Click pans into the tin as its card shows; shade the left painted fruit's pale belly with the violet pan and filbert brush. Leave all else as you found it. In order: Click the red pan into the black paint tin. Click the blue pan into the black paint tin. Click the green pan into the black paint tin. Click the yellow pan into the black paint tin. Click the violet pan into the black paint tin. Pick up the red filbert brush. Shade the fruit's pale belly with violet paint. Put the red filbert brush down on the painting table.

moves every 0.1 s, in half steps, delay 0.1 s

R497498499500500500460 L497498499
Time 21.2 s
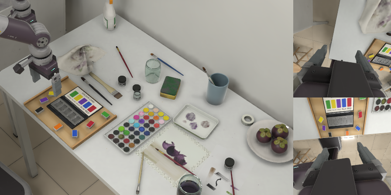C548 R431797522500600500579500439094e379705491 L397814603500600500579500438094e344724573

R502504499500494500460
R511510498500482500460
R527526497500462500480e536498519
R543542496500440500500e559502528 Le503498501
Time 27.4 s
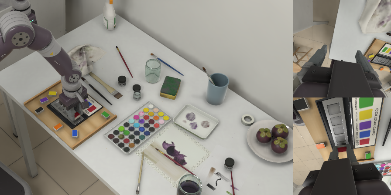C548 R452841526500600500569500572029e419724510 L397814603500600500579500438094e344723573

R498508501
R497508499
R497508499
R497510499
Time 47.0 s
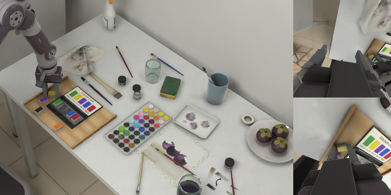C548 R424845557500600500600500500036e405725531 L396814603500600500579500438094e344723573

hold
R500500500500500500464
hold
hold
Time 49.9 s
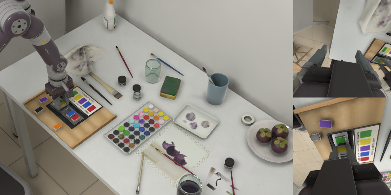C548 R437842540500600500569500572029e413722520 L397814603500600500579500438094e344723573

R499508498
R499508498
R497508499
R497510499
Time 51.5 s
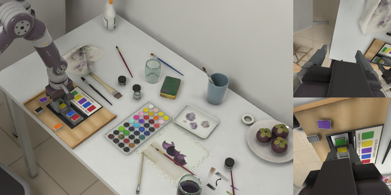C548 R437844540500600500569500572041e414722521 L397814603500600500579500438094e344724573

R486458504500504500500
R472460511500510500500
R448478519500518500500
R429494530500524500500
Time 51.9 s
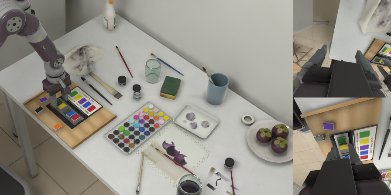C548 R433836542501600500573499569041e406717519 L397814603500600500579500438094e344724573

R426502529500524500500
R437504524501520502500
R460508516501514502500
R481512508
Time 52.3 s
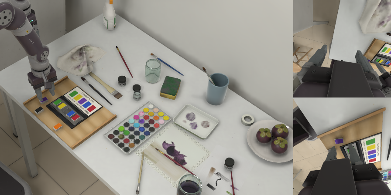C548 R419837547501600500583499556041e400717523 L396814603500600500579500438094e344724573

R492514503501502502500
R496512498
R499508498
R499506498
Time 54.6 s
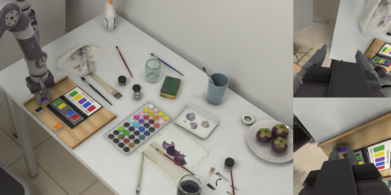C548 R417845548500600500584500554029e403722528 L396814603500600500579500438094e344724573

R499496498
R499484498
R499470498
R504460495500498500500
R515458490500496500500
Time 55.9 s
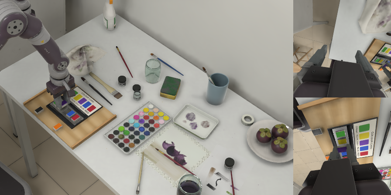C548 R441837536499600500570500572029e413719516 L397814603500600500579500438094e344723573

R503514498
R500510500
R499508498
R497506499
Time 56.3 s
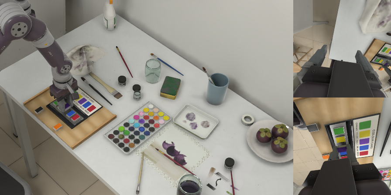C548 R442840536499600500569501573029e415721516 L397814603500600500579500438094e344723573

hold
hold
hold
R499504498
R499512498
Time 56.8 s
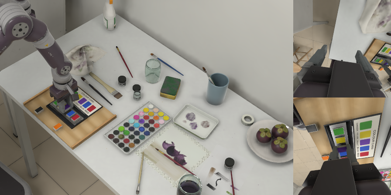C548 R442841536499600500569500572029e415722517 L397814603500600500579500438094e344723573

R499514498
R497510499501500497500
R497508499
R497506499
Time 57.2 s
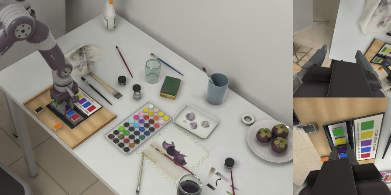C548 R442844535500600500569500572029e417723518 L397814603500600500579500438094e344723573

R499508498
R499514498
R499518498
R497520499
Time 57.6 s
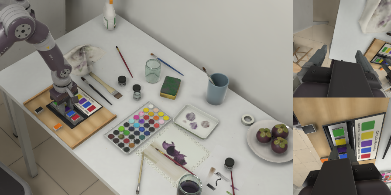C548 R442844535500600500569500572029e417724518 L396814603500600500579500438094e344724573

hold
hold
hold
R497510499
R497502499499500503510
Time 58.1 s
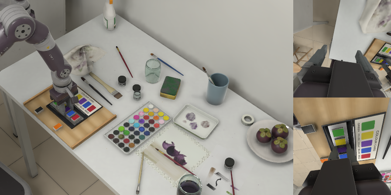C548 R442844535501600500569499572029e417724518 L396814603500600500579500438094e344724573

R497500499501500502508
hold
R496496498500500500500
hold
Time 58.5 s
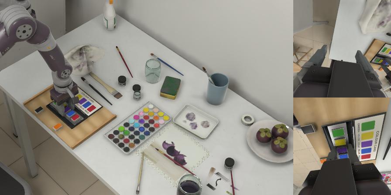C548 R442845535500600500569500572037e417724518 L397814603500600500579500438094e344724573

hold
hold
R500494500 L497496499
R497484499e502484503 L497484499e500486500
R497468499e502468503 L497466499e500468500
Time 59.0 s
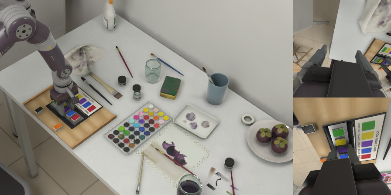C548 R442844535500600500569500572037e417722518 L396813603500600500579500438094e344722572

R497454499e505454504 L499454498e503454501
R499444498e500448500 L497446499e501450502
R499440498e495446496 L497440499e497448499
R497446499e496450498 L497446499e500452500
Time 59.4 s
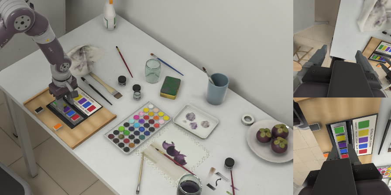C548 R442833535500600500569500572037e416711518 L397803603500600500579500438094e343712572

R497452499e501456502 L497452499e501456502
R498454501e501456502 L497454499e501456502
R498460501e504460502 L497460499e503458501
R497472499e509470506 L499474498e505466504
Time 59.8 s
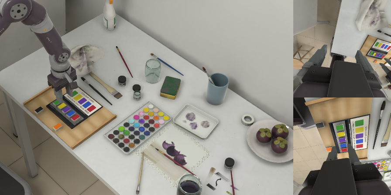C548 R442823535500600500569500572037e417702518 L397792603500600500579500438094e343702572

L499488498
hold
hold
hold
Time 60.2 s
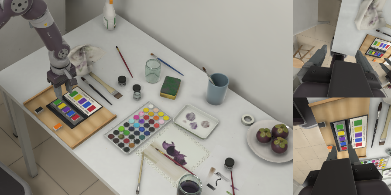C548 R442821535500600500569500572037e417700518 L397790603500600500579500438094e344700573

hold
hold
B500495505
B499486513
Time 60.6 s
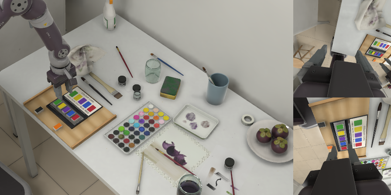C548 R442821535500600500569500573037e418700518 L397790603500600500579500438094e344700572

B498477521
B498469529
B497461537
B497453545
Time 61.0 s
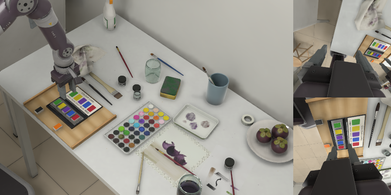C548 R447821536500600500563500577037e426700517 L397790601500600500583500444094e348700565

B497447550
L500498500 B498440556
B498437560
B498433564
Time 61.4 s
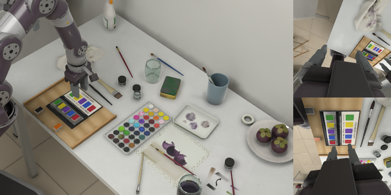C548 R459821540500600500550500586037e442700518 L400790596500600500591500458094e358700552

B497432564
B497429567
B498430567
L501498497 B498432564
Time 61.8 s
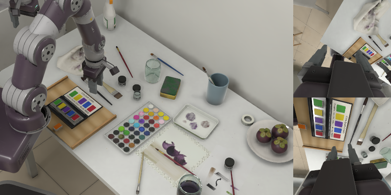C548 R474821546500600500533500595037e461700522 L405790590500600500597500477094e372700539

B497434562
B497437559
B498442554
B498450547
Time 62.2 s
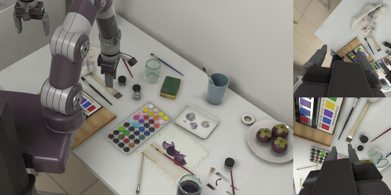C548 R486821555500600500515500599037e478700528 L411790585500600500600500495094e387700529

B498456542
B498464535
R496496498 B498471527
B498480519
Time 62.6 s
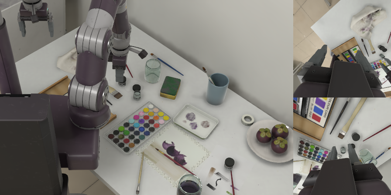C548 R493821562500600500503500600037e487700534 L414790583500600500600500506094e396700525

B499490510
hold
hold
hold
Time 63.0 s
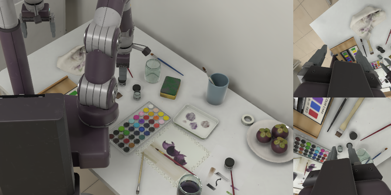C548 R494821564500600500500500600037e488700535 L415790582500600500600500509094e397700524

hold
hold
R499500503500514500489
R498502511500532500500
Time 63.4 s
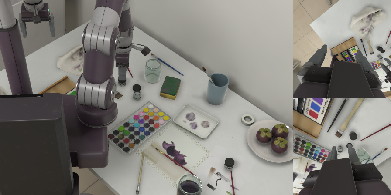C548 R494821564500600500502500600037e488700535 L415790582500600500600500509094e398700524

R496504524500560500500
R497508535500584500500
R497512540500600500500
R498512544502608499500
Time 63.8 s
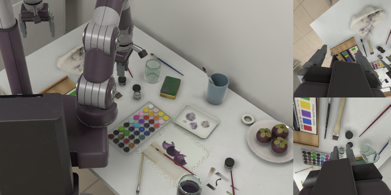C548 R494823570499600500549501587026e488704539 L415790582500600500600500509094e398700524

R496510545502610499500
R496510545500610500500
R497512543500610500500
R498512544502610499500
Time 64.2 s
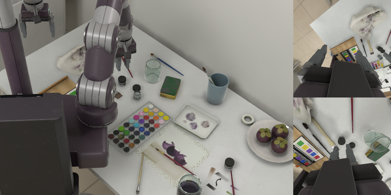C548 R493826580500600500597500523026e488709544 L415790582500600500600500509094e398700524

R498510544502610499500
R498510544500610500500
R498512544502612499500
R498512544502612499500
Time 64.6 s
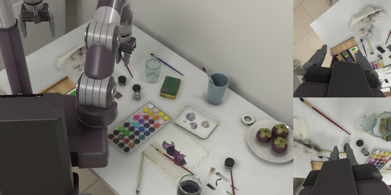C548 R493829590500600499583500444026e487716549 L415790582500600500600500509094e398700524

R496512545503610501500
R497512543503608501500
R497510543502612499500
R496510545502612499500
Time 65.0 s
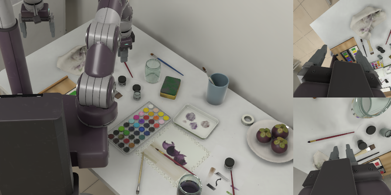C548 R493832600500600500515500401026e487723554 L415790582500600500600500509094e398699524

R496512545502612499500
R498512544502610499500
R498510542502602499500
R498510537503596501500
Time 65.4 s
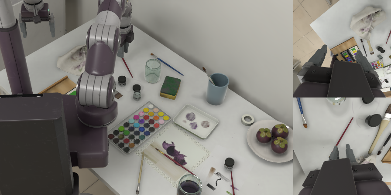C548 R492835610500600499438500422026e486732558 L415790583500600500600500509094e398699524

R497520528503574501500
R499528520502550499500
R499532510502526499500
R498528501502510499500
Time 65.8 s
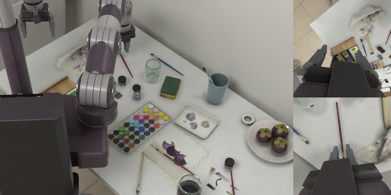C548 R492840616500600500408500460026e486740561 L415790582500600500600500509094e398699524

R499518498
R499510498
R499506498
R499506498
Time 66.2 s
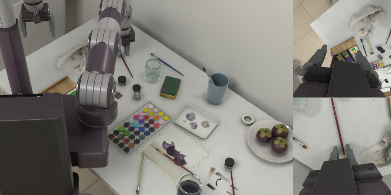C548 R492844616500600500407500462026e486743561 L415790582500600500600500509094e398699524

hold
hold
hold
R499500496500500500496
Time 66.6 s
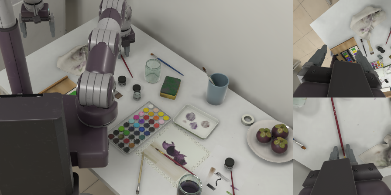C548 R492845616500600500407500462026e486744561 L415790582500600500600500509094e398699524

R500504493
R500508493
R501508497
R501508497
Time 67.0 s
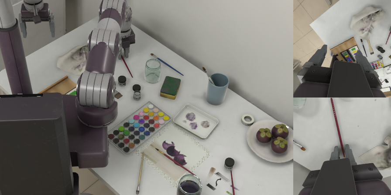C548 R492846615500600500407500462022e486745562 L415790582500600500600500509094e398699524

R499508498
R499510498
R499510498
R499508498
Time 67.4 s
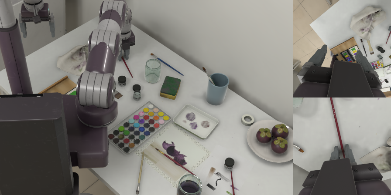C548 R492849615500600500407500462022e486746562 L415790582500600500600500509094e398699524

R499498498
hold
hold
hold
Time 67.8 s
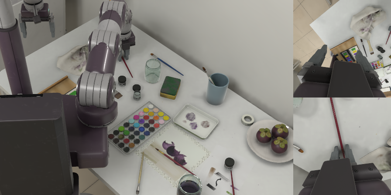C548 R492849615500600500407500462022e486746562 L415790583500600500600500509094e398700524

hold
hold
R499496498
R499496498500500500478
hold
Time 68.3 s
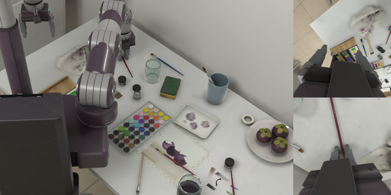C548 R492848615500600500407500462013e486746562 L415790583500600500600500509094e398700524

hold
hold
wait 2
R499482498
R498464497
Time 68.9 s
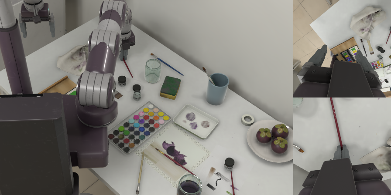C548 R492847616500600500407500462006e486745562 L415790583500600500600500509094e398699524

R497436495500498500500
R495420492498494501500
R486430478494480499500
R475452459490464495500
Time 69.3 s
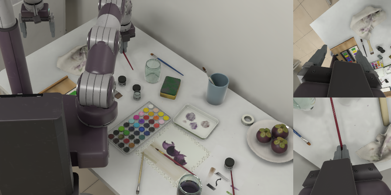C548 R491833614500600500410500456006e485733559 L415790582500600500600500509094e398699524

R460472435486442490500
R449484418483422485500
R443486406482408480500
R440486401483402478500
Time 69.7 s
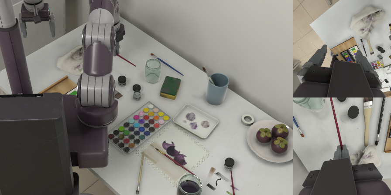C548 R481829598514599493446502416006e475721553 L415790583500600500600500509094e398700524

R438486402488400474500
R439486403493400471500
R439484406498400471500
R437484410503402472500
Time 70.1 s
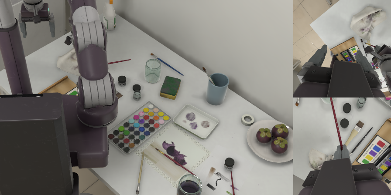C548 R469826577535593507517501401006e458711541 L415790582500600500600500509094e398700524

R433486412508402476500
R434488417510406479500
R439490428513418484500e472498402 Le500500500
R449492440514432488500
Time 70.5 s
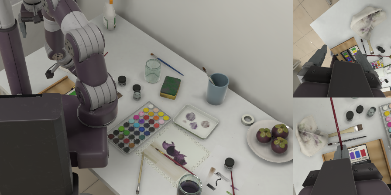C548 R455823560534585540576501435006e447708521 L415790582500600500600500509094e398700524

R462498456509450492500
R470502469507462496500
R484512482503478498500
R493520490
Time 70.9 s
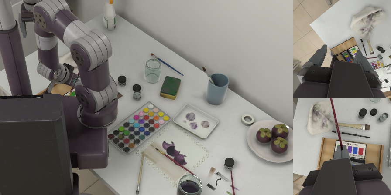C548 R449824553524581554591500459006e446710511 L415790582500600500600500509094e398700524

R498516497500498500500
R499510498
R501506497
R501504497
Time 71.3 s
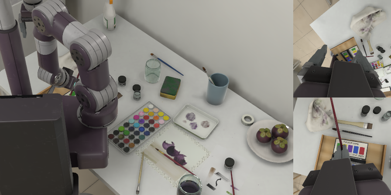C548 R448827552523581554592500460006e445712512 L415790582500600500600500509094e398700524

hold
R500500500
hold
hold
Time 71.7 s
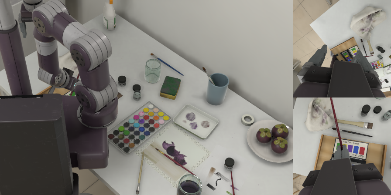C548 R448828553523581554592500460006e445713512 L415790582500600500600500509094e398700524

hold
hold
R501500497
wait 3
R497506488
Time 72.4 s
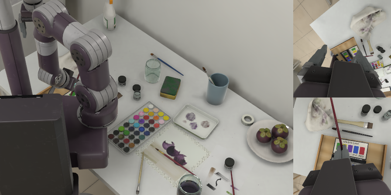C548 R448828552523581554592500460006e445713512 L415790582500600500600500509094e398700524

R496512479
R495514482
R496512491
R502506499e512510492 Le500498500
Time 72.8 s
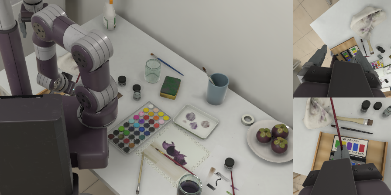C548 R447831549524581554592500460006e444716509 L415790582500600500600500509094e398700524

R508502505e517504496
R510502508e516506499 Le500498500
R509500506e512506500
R498498497
